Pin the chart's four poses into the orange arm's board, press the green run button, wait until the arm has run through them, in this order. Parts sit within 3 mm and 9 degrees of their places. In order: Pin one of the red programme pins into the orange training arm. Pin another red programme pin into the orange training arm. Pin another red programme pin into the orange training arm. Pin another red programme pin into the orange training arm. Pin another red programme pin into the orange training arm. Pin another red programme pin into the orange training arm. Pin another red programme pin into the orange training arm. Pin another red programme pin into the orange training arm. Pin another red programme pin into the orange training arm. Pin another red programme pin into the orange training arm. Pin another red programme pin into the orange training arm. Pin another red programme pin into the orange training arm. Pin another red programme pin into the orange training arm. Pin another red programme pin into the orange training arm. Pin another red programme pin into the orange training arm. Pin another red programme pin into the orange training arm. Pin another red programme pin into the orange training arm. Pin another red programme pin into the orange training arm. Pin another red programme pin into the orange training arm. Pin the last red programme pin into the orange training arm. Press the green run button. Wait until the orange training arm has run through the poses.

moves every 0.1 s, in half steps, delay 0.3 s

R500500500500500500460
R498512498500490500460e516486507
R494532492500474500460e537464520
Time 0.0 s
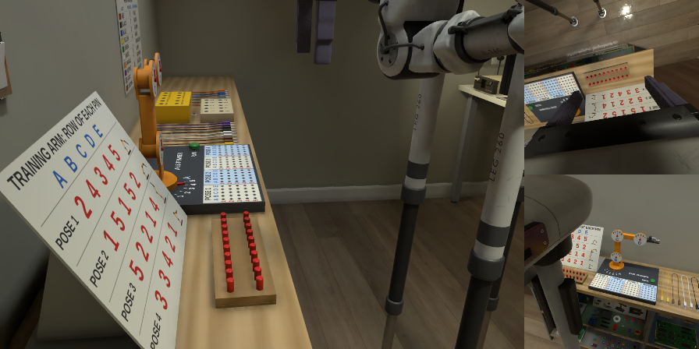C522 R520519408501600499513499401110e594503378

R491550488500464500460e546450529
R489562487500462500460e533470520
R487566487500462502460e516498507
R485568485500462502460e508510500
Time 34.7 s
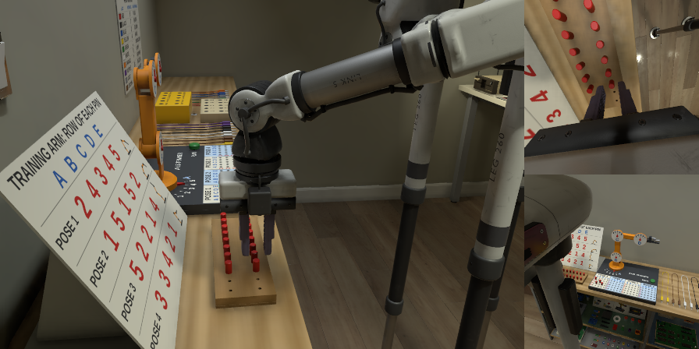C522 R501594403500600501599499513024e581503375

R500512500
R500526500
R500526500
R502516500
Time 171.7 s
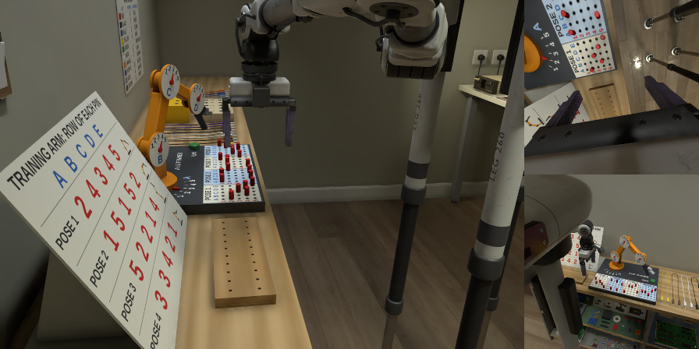C522 R501569463500600500599500513110e540493383

hold
hold
hold
hold
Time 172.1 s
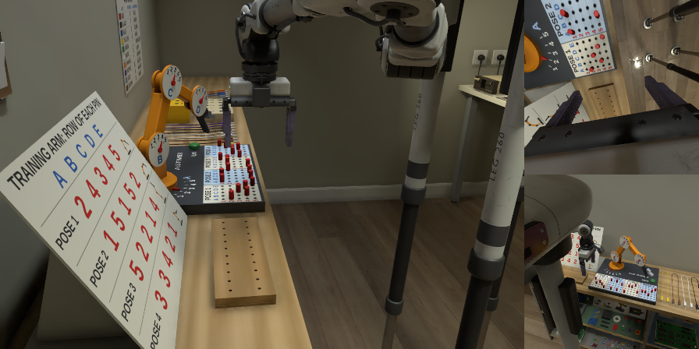C522 R501569463500600500599500513110e540493383

hold
hold
hold
hold
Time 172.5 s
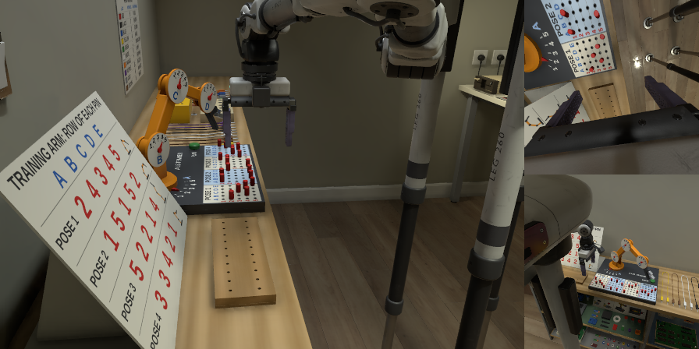C522 R501569463500600500599500513110e540493383

hold
hold
hold
hold
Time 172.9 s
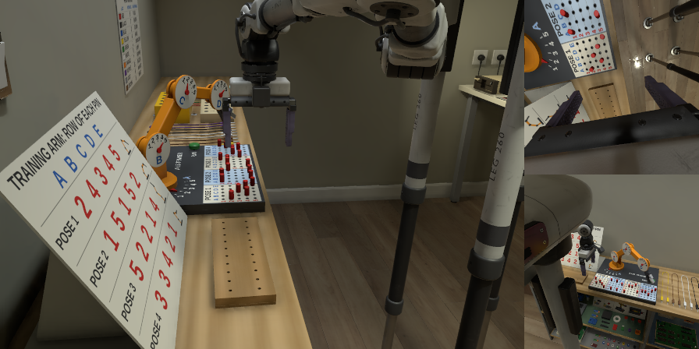C522 R501569463500600500599500513110e540493383

hold
hold
hold
hold
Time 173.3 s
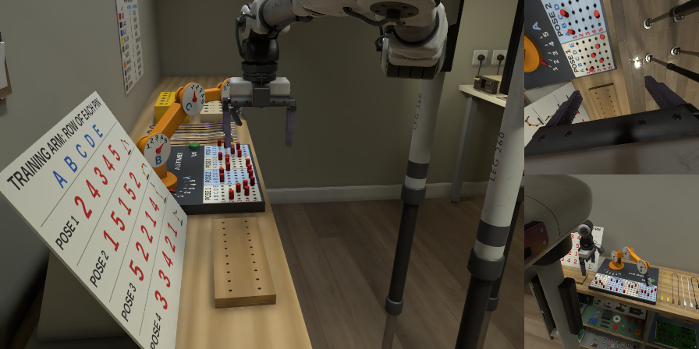C522 R501569463500600500599500513110e540493383

hold
hold
hold
hold
